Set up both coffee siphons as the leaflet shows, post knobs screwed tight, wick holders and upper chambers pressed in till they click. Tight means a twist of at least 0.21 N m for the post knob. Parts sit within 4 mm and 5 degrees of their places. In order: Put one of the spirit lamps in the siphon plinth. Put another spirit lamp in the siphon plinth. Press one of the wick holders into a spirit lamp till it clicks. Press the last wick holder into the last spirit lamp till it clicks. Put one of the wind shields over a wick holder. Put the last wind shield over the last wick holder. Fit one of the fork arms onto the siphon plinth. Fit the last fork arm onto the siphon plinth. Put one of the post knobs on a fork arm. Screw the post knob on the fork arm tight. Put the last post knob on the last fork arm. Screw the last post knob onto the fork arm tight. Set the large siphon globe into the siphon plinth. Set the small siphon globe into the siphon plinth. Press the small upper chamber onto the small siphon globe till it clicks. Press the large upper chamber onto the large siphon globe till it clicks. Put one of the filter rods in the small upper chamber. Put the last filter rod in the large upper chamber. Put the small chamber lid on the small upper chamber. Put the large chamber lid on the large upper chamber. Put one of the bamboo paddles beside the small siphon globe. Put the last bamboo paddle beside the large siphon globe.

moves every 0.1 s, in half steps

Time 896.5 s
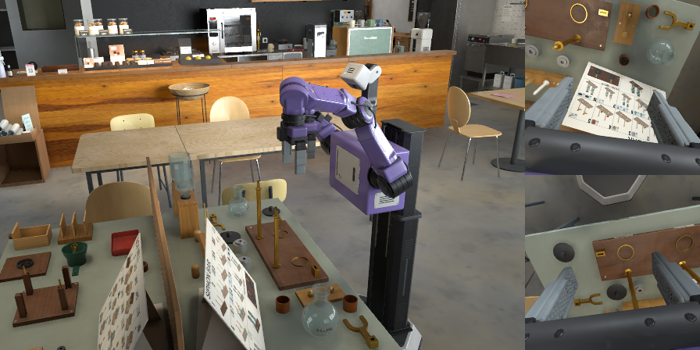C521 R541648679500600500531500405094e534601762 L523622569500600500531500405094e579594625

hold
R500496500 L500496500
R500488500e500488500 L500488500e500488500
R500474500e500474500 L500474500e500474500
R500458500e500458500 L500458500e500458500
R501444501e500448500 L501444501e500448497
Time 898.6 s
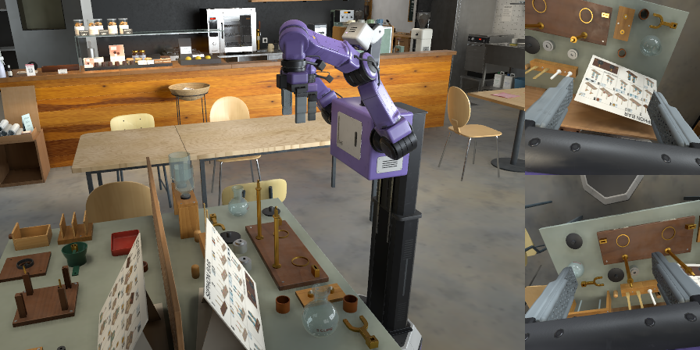C521 R541610679500600500531500405094e535564762 L523583569500600500531500405094e579558624

R501460501e496450501 L500460500e498448510
hold
R500488500
R500496500
L500498500
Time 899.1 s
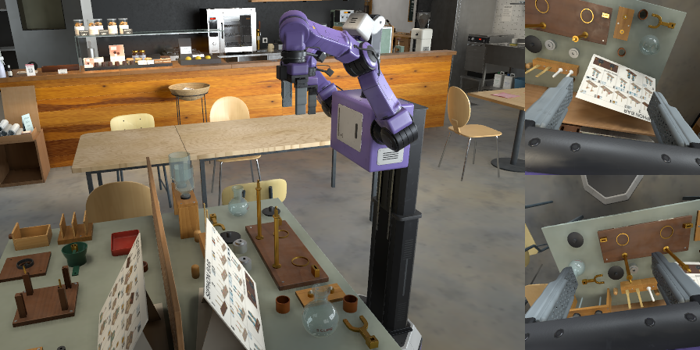C521 R541605679500600500531500405094e534558762 L523578569500600500531500405094e579551625

hold
hold
hold
R495512535499512501500 L487530495500494503500
R487524570500524503500 L472566491498486504500
R479538608498534504500 L456602486497478508500
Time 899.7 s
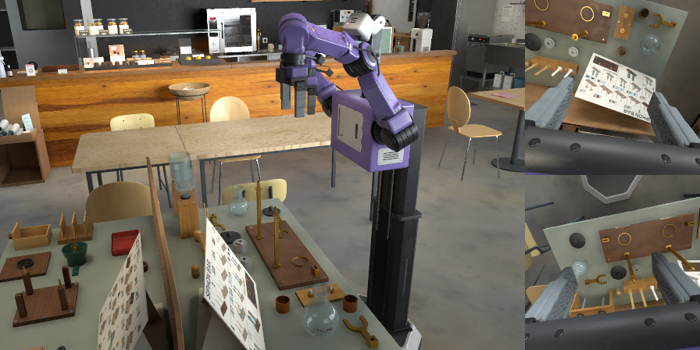C521 R541606682499600499527500404094e535559767 L522582568499600500533501406094e578552626

R473544631500540506500 L447620487494474508500
R471550641500544506500e522578634 L444630484493472510500e467522518
R471552644501546507500e524598632 L444634482493472510500e476516501
R465552641501548507500e524616624 L444636479494472511500e485510487
R460550638503548506500e528628614 L445638477494472511495e484512477
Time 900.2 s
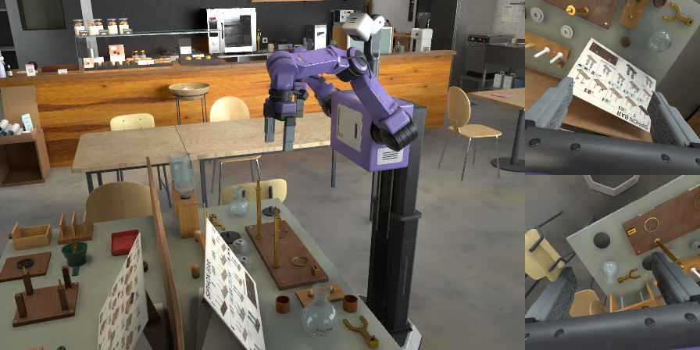C521 R535615709495600499498499400094e538575792 L511606565494600496550500413094e572556628

R449550635503548506500 L444638479494472511500e479518473
R437552631503548506500 L442638483493472510500e471526475
R425552627504548507500 L442638492493472510500e467532479
R416550621506548506500 L446638499491472508496e464534485
R408550615506548506500 L450638512490472510500e465534492
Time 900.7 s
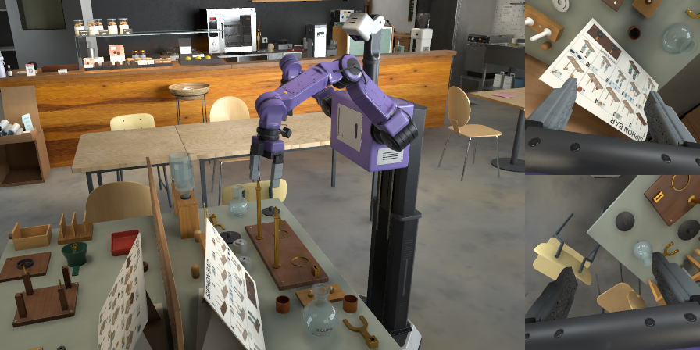C521 R522625734491600502467499406094e547601809 L500633562489599491565500424085e566561623

R404548611506548506500 L454638524490472510497e466534499
R400548609506548506500 L458636543491472511500e470532504
R397548609506548506500 L460630557491472508500e473532506
R401546605507546504500 L466626568491472508500e473532512
R410542597507540504500 L470622578491472508496e471536516
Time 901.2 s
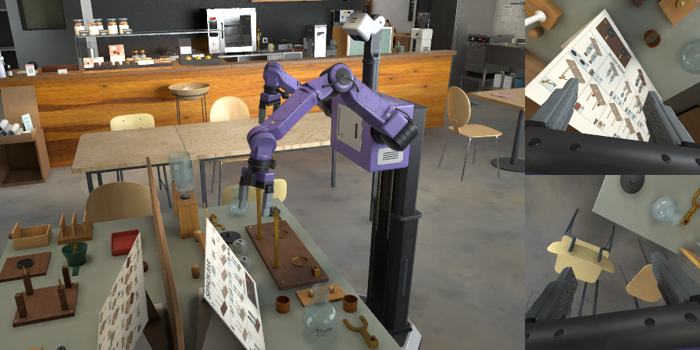C521 R503635755490599507439499421094e553617812 L492659569487598482579499438082e560568623

R436530569507528504500e511508503 L472618584491472508500e470540523
L474616586491472508497e467548529
R485506517503508503500 L474616586490472507500e462558533
L477612580490474507500e464562532
L483582560494482506500e474544508
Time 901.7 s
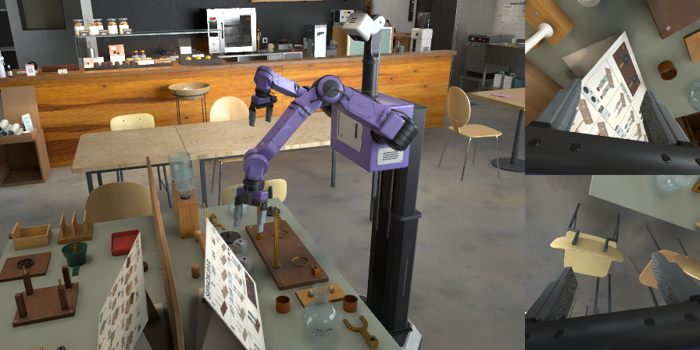C521 R495638764489599510429500429094e554618813 L487683585487595473589499454075e553577629

Le491518479
L497518514e501498452
R501498499 Le506492439
Le509492434
L500500500500500500500e512494431
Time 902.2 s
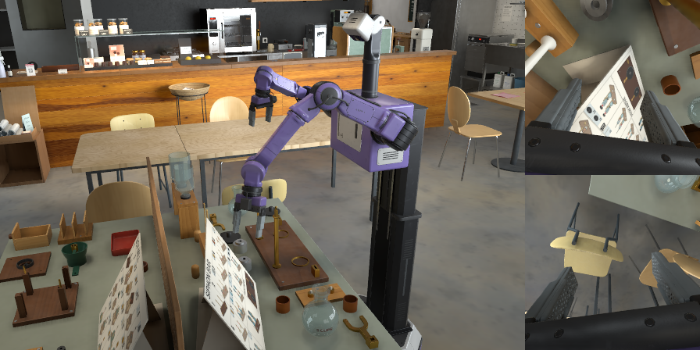C521 R495638764489599511429500429094e554618813 L486689590487595471591500458075e552579621

Le513498427
L497502503500498500497e510506430
L492530521496492501500e492528472
L486564546494484503500e470556515
L480594569490478504500e453582555
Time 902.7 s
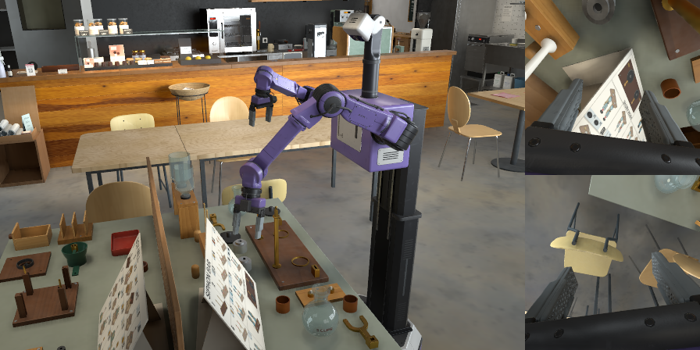C521 R495638764489599511429500429094e554618813 L485692592488595470592500462072e552582612

L475608581490474504496
L477602577490476504500
L483588566493480504500e469592552
L489560546496486504500e484564526
hold
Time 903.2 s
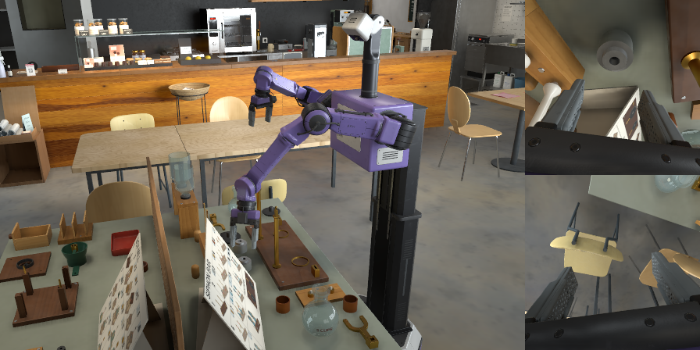C521 R494638764489599511429500429094e554618813 L481711606491592463597500476068e545600623

hold
hold
hold
hold
L501526499
